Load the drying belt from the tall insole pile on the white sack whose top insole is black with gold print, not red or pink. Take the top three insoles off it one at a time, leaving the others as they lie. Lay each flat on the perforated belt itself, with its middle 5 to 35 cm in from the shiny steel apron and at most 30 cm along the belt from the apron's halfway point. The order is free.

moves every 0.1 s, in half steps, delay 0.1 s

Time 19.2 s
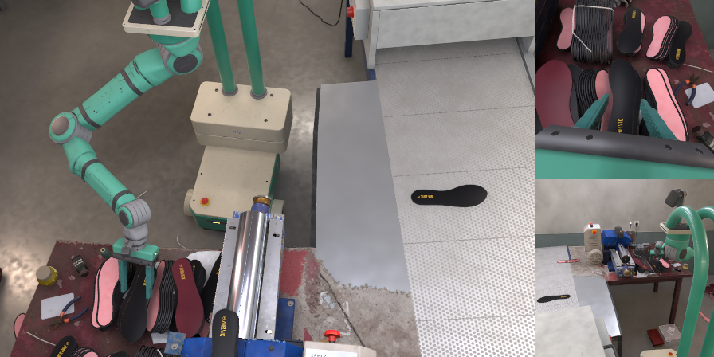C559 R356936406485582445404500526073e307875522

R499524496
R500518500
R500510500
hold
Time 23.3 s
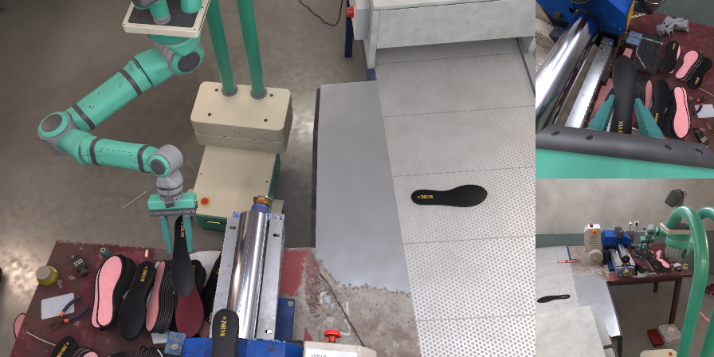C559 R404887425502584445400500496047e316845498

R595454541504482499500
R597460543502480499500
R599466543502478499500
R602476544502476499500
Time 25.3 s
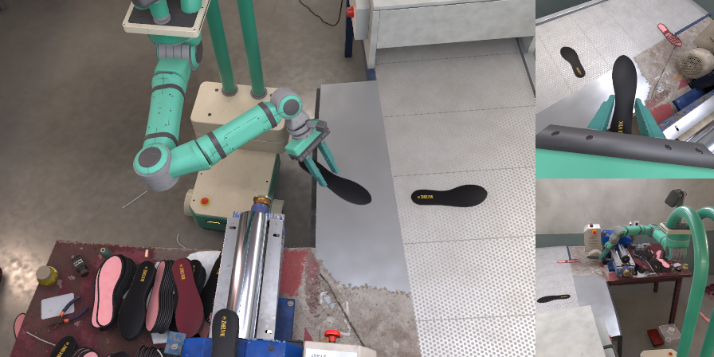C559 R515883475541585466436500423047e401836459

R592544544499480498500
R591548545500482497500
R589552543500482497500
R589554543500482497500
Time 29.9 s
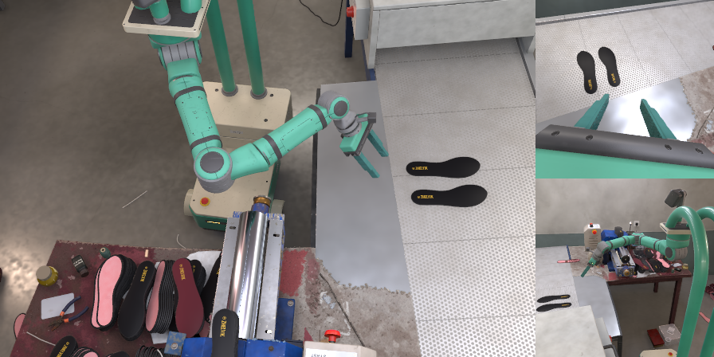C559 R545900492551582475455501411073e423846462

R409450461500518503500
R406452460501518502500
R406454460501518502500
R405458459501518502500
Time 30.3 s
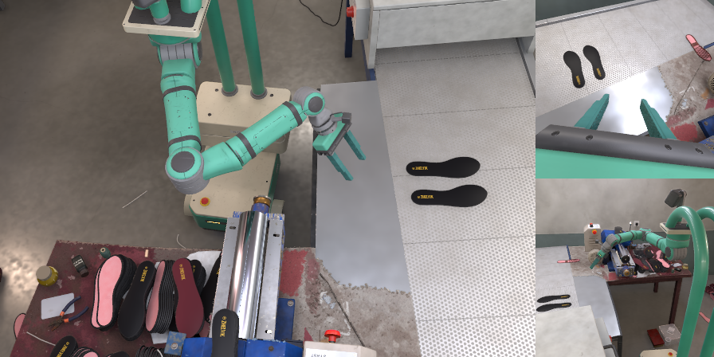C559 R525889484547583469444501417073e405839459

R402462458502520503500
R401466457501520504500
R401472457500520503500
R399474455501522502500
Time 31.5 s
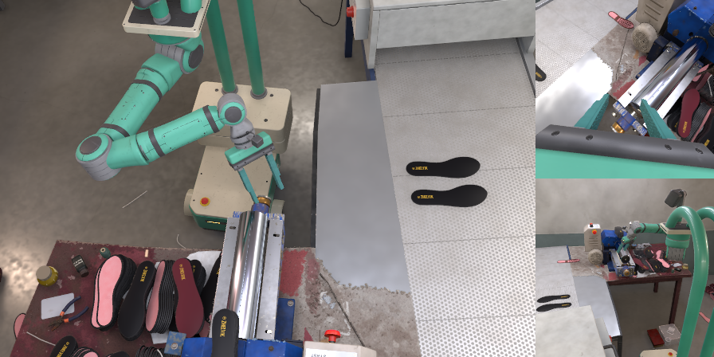C559 R459876456525585453411501454073e345835474

R397504455501526502500
R396508457501526502500
R397516459501526502500
R397524459501526502500
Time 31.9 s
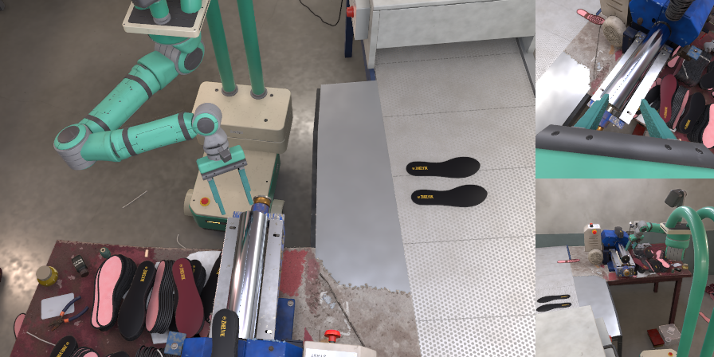C559 R436878447516585450404501471073e328838485

R400530459500524503500
R401536461498520501500
R404544464498518501500
R407550465496518501500
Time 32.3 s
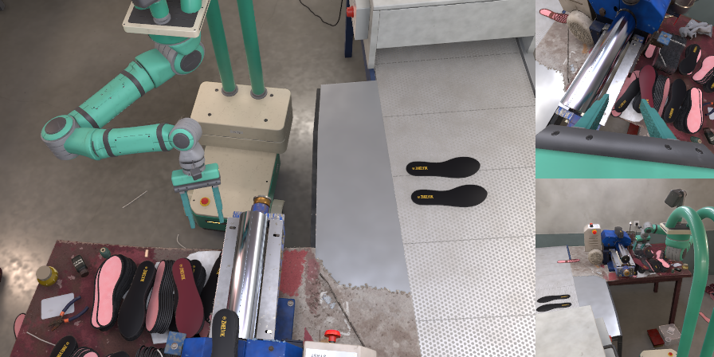C559 R414885438507585448401500487073e316844498

R412556465496518501500
R415560469497516500500
R416564470498516501500
R416566470497516502500
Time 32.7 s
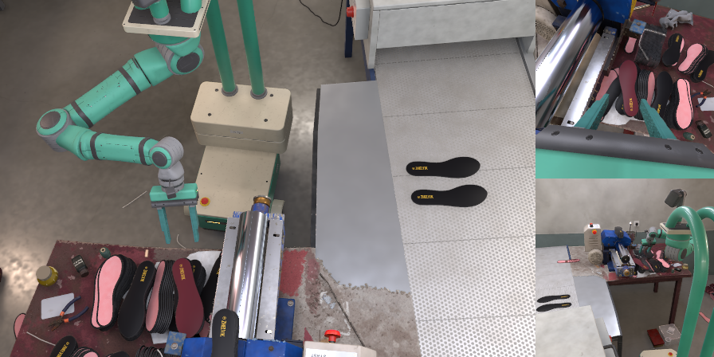C559 R395898431500584446400500500073e307854511

R416566470496516501500
R416566470497516500500
R417566472497516500500
R417566472497518502500
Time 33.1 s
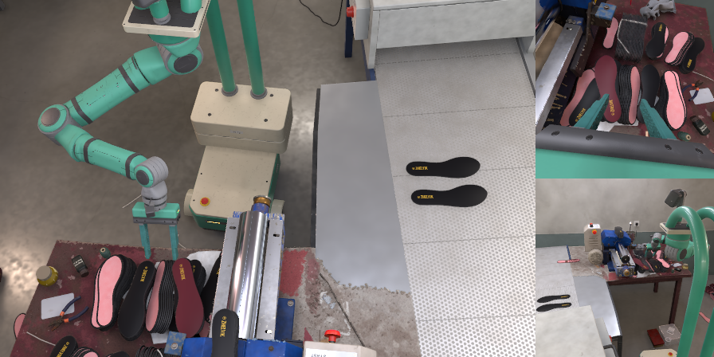C559 R376912424494583445401500512073e303864522

R417564472497516502500
R424560472497514500500
R440546480497512500500
R460532487498508501500
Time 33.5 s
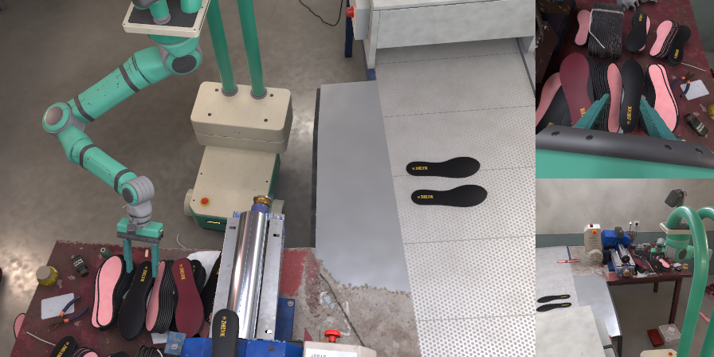C559 R359926419487582445403500523073e303871529

R478514494498504501500
hold
R500500500
R500500500
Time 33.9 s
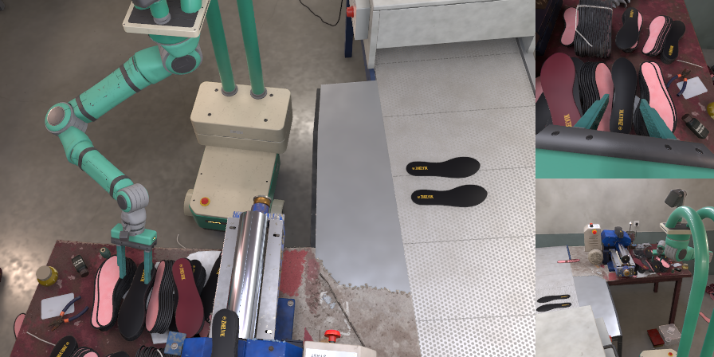C559 R356929417485582444403500525073e303873530

R497500500
hold
R500500500
R497506492
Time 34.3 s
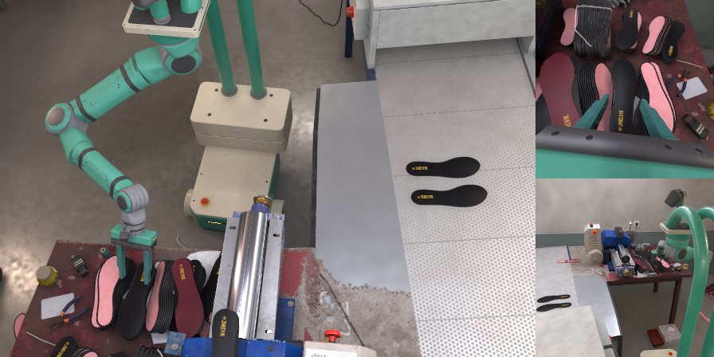C559 R355929417485582445403500526073e303873530

R496516481e505500486
R496528468500500500500e510506480
R493538463500502500500e515514479
R495538474
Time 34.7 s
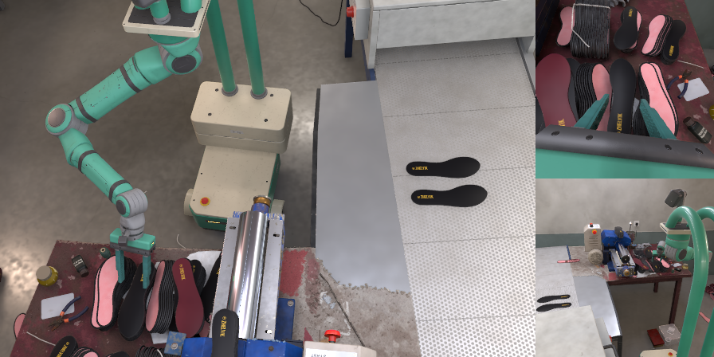C559 R354934412485582445404500526073e305874527

R498532487
R498524494
R497518500
hold
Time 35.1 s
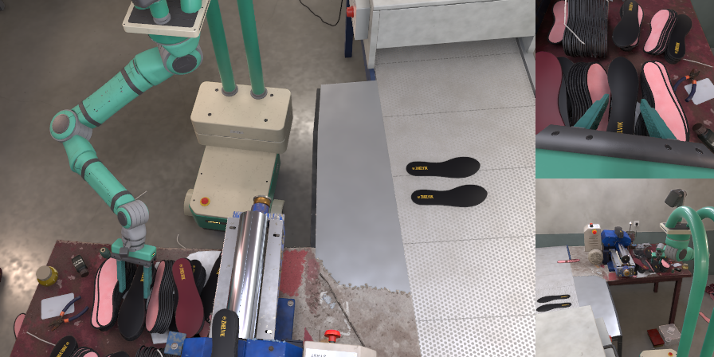C559 R353940409485582445404500527073e306877526

hold
R500500500
R500500500500500500470
hold
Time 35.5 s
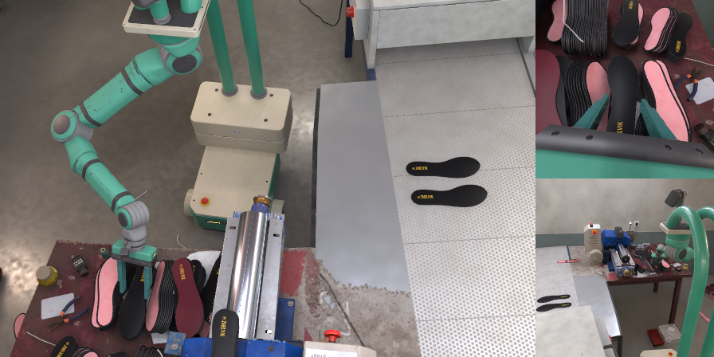C559 R353941410485582445404500527070e306878526

hold
hold
hold
hold
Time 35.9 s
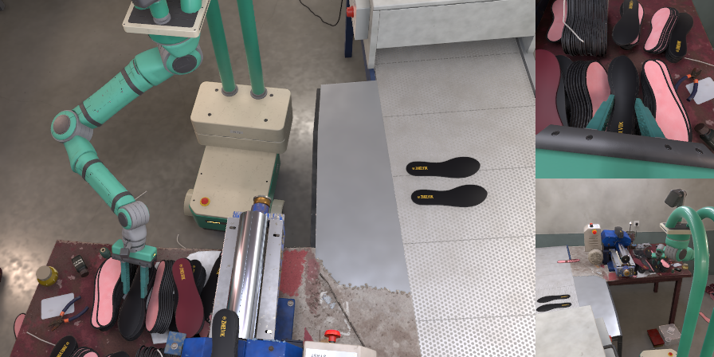C559 R353941410485582445404500527047e306878526

hold
R500500500500500500494
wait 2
R500496500
R500488500
R500474500
R503462500
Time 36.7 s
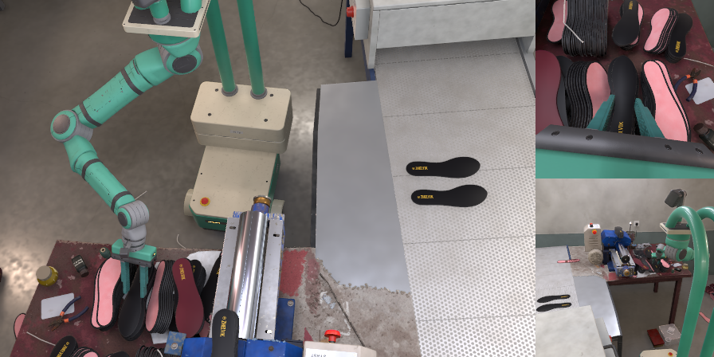C559 R353939410485582445404500527047e306876526

R504450499
R509440498
R512444499
R509458498
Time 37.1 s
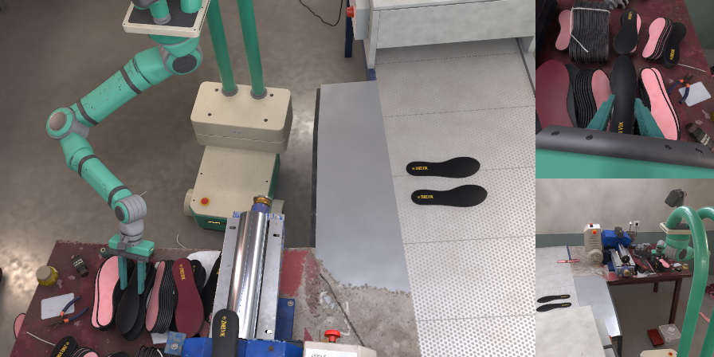C559 R355928410485582445404500527047e305870524

R506474498
hold
hold
hold
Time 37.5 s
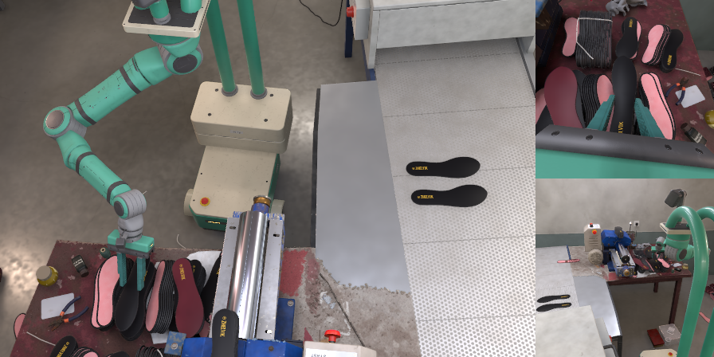C559 R356923409485582445404500527047e304869523

R515488506500496500500
R534474515500494500500
R555458524503490500500e498470484
R573446531503486500500
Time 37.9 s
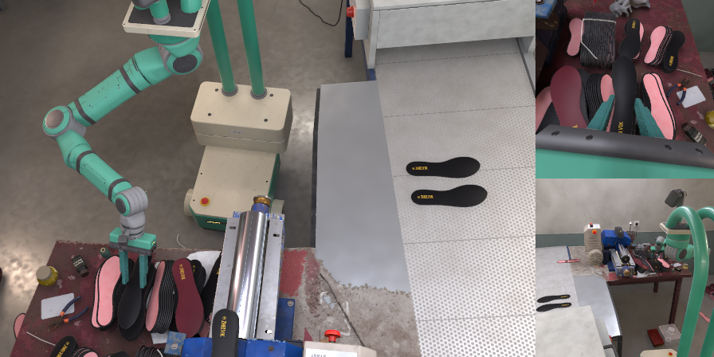C559 R361920412487582444403500524047e304866521

R580440538503484500500
R584438540502484499500
R586436538502484499500
R585436537503482500500
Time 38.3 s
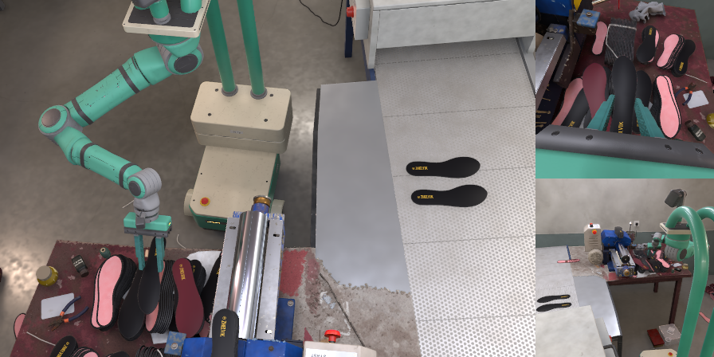C559 R378906420493583444401500512047e306858515

R586438538504482499500
R586436538504484499500
R586438538502484499500
R585440541502484499500
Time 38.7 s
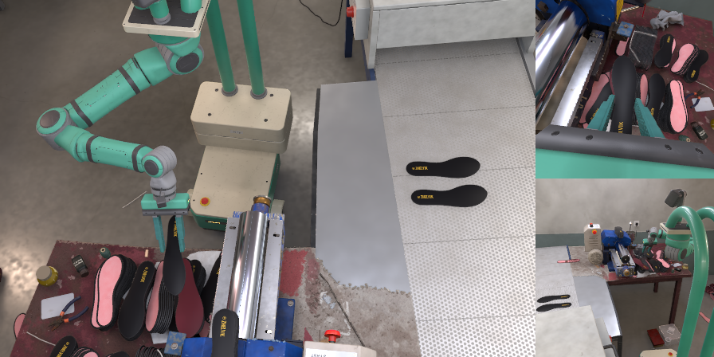C559 R397892428500584445400499499047e311849505

R587444543503484500500
R591450542503482500500
R593456545502482499500
R594464550502480499500
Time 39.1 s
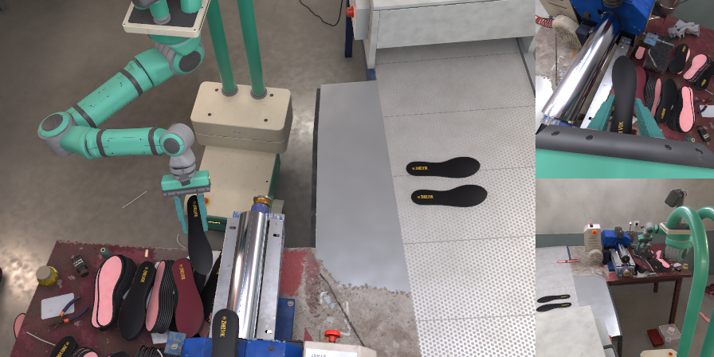C559 R416881438507584447401499487047e320840493

R596472553502476499500
R599476553502474499500
R600484555502472499500
R599490556500472500500
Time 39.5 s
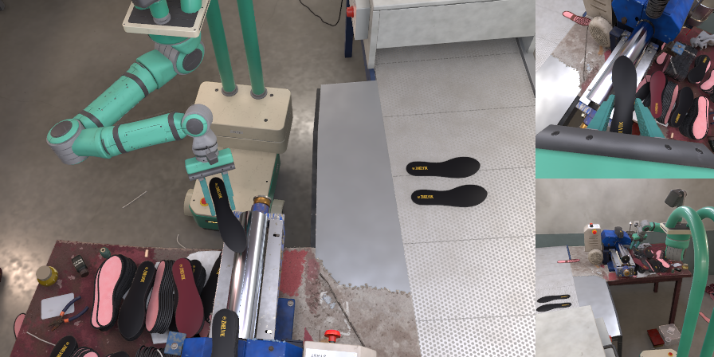C559 R438875449516585449405500469047e333834481

R597496557500474500500
R598498559500474500500
R600500561502474499500
R598500559502474499500
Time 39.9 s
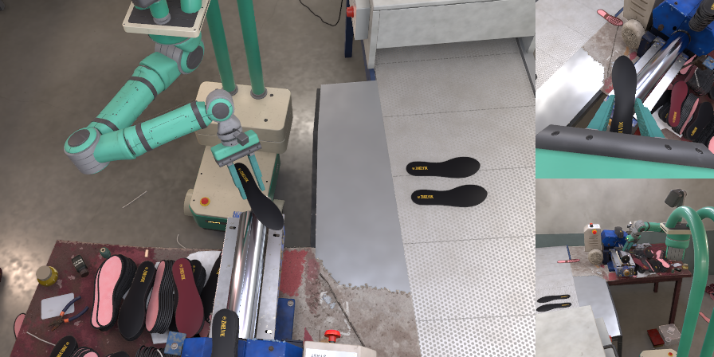C559 R459874462525585453413499451047e351831470

R598502559502474499500
R598502559500474500500
R598506559499474498500
R598510559500474497500
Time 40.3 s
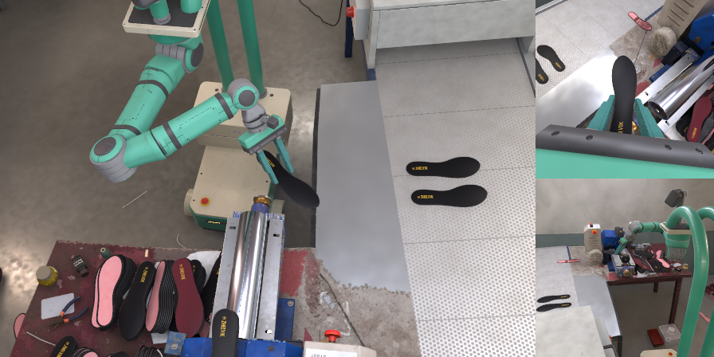C559 R481874475534585459424499435047e373829463

R597514557502474499500
R596518559500476500500
R594524557499478498500
R594526557500478497500
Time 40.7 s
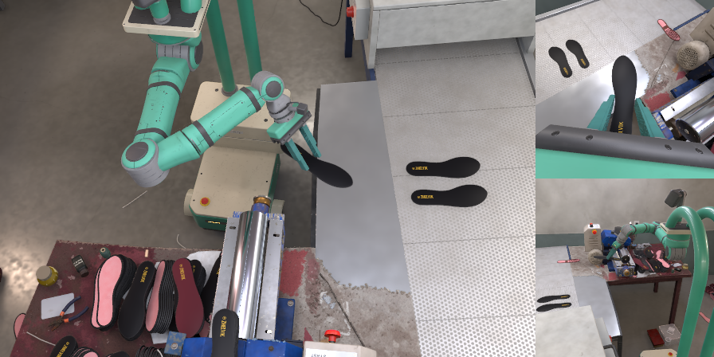C559 R502878487540585466437499422047e395830459

R593532555500480497500
R592536554500484497500
R589540553500484497500
R588544552500484497500
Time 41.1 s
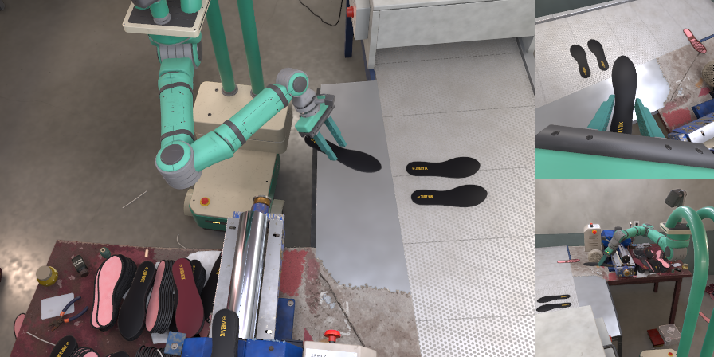C559 R522885499546585472448500415047e416835460

R587548550499486498500
R587552550499486498500
R586552548500486497500
R586552548499486496500
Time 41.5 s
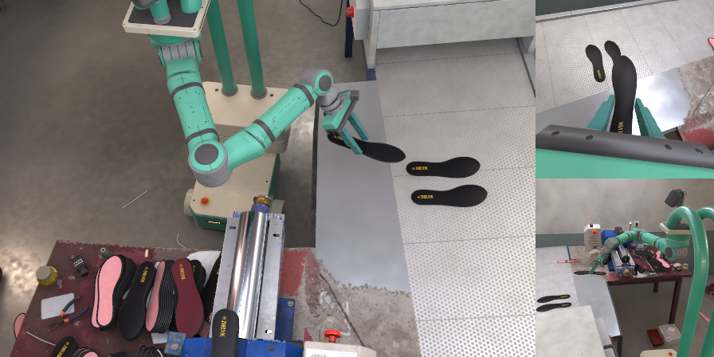C559 R542896511549584477458500409047e435841465

R584552550499486496500
R584552550500486497500
R586552548500486497500
R587552547500486497500
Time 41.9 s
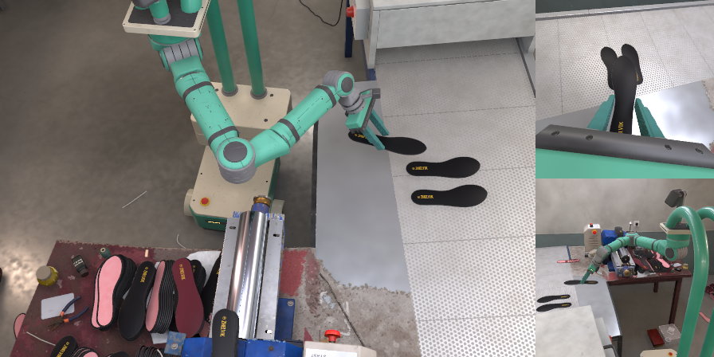C559 R560908521552584483468500405047e451849473

R585554547500488497500
R585552547500488497500
R586552548498486497500
R586552548498486497500e562522554
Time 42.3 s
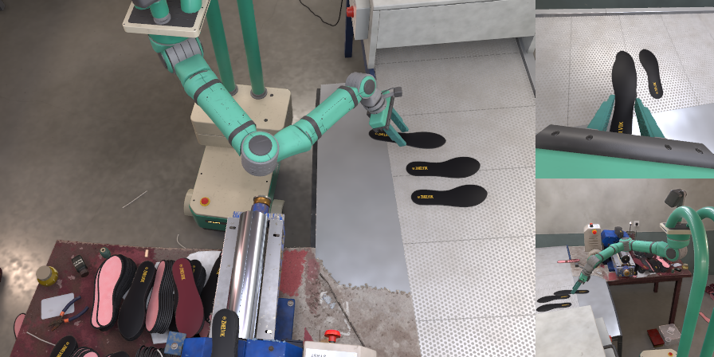C559 R579920532554583488477500403047e466856484

R586552548500486497500
R583552545500486497500
R577564540500486497500
R567574533500490497500
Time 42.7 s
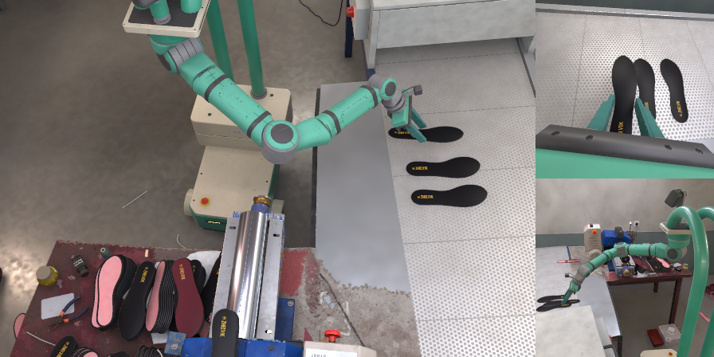C559 R597932543556583493488500401047e478862497

R546574518
R528566507500498497500
R514548499
R506532498
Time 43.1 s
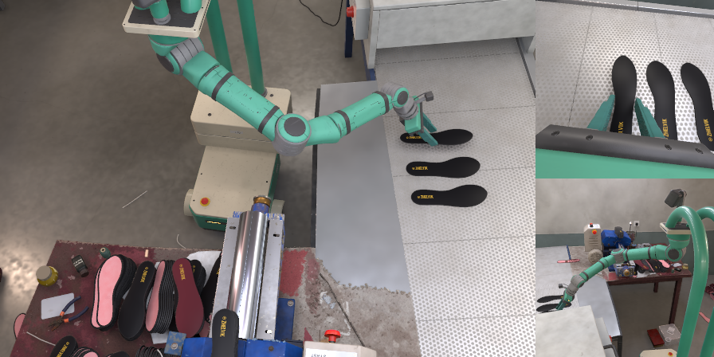C559 R606947547557582495492500400047e482869505

R503516498
R500508500500500500526
hold
R499500498
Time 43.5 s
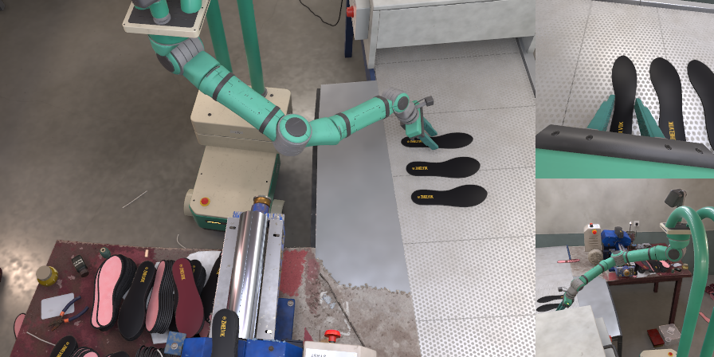C559 R607950547557582495492500400065e482871506

hold
hold
hold
R500482500
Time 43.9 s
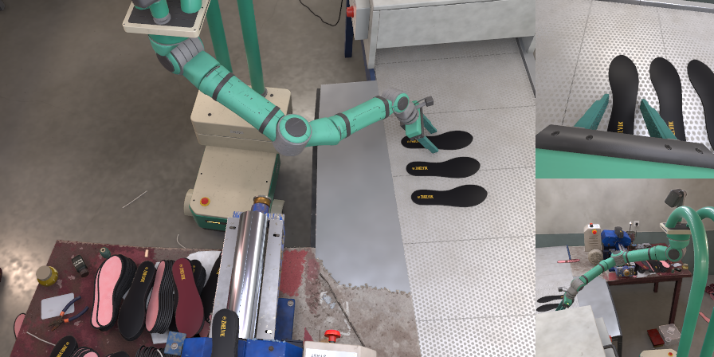C559 R607950546557582495492500400073e482871506

R499462498500502500540
R490438500500502500540
R477422502500500500540e492454469
R458416504500498500522
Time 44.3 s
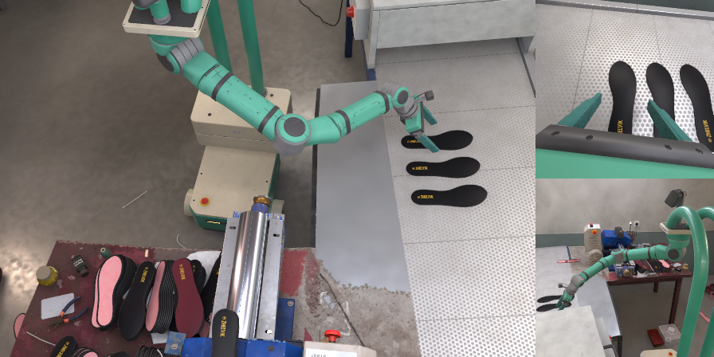C559 R604938547557582495491500400115e481864501

R444422504
R436428508
R437436509
R450450507
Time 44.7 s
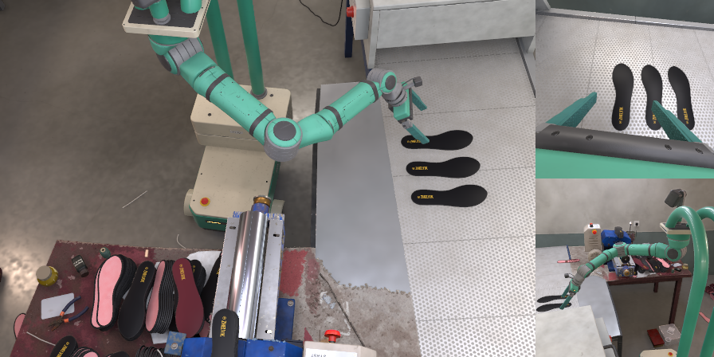C559 R592922549558581495492500400128e475856492

R467466502
R483484500
R493496498
hold
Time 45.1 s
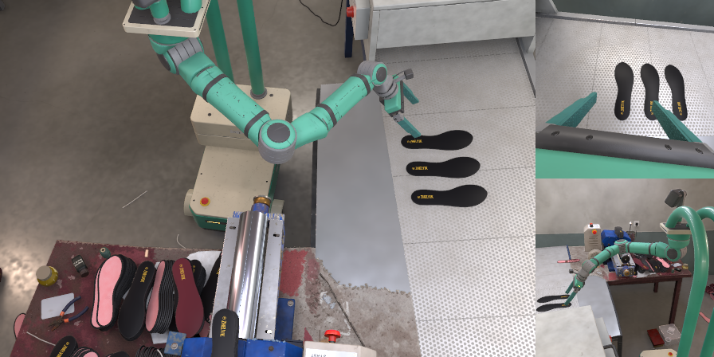C559 R587918548557582495492500400128e472854489

hold
hold
hold
R501500504
R502500506
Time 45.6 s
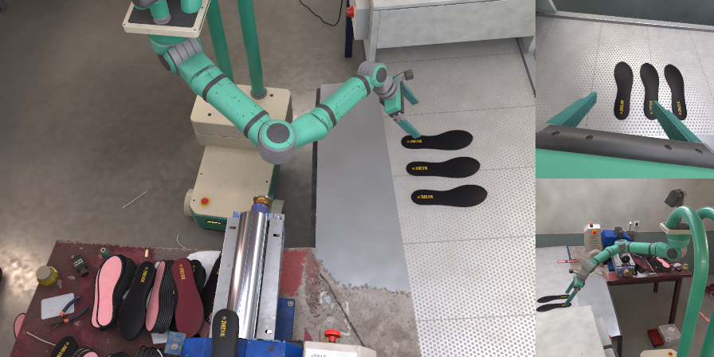C559 R587918548557582495492500400128e473854489

hold
hold
hold
hold
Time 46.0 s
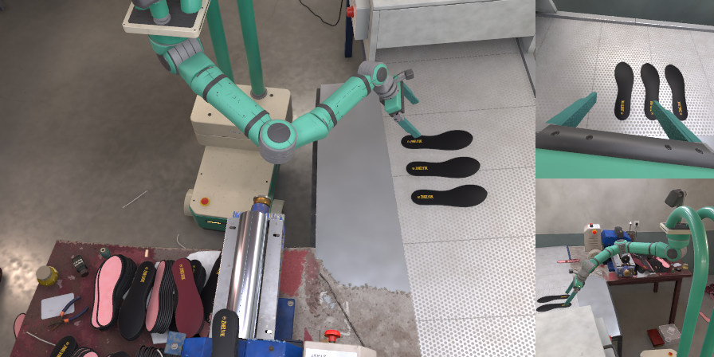C559 R587918549557582495492500400128e473854489

hold
hold
hold
hold
hold
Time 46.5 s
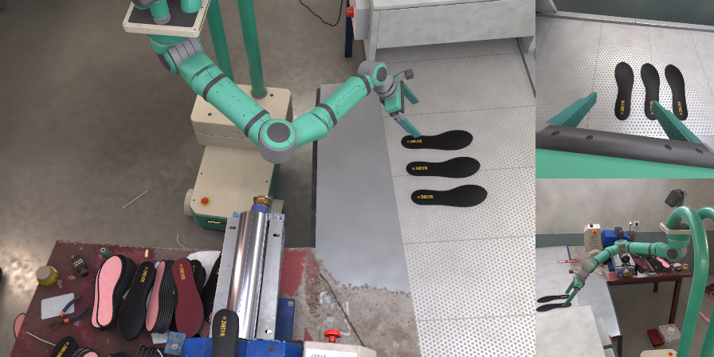C559 R587918549557582495492500400128e473854489

hold
hold
hold
hold
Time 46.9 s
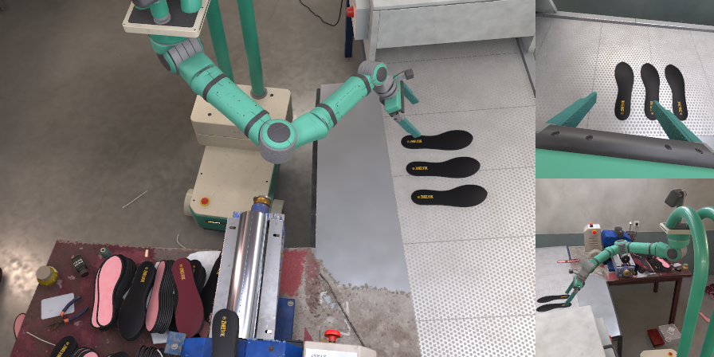C559 R587918549557582495492500400128e473854489

hold
hold
hold
hold
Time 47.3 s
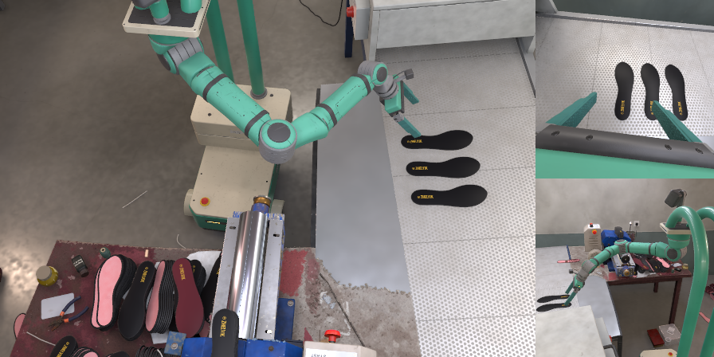C559 R587918549557582495492500400128e473854489

done
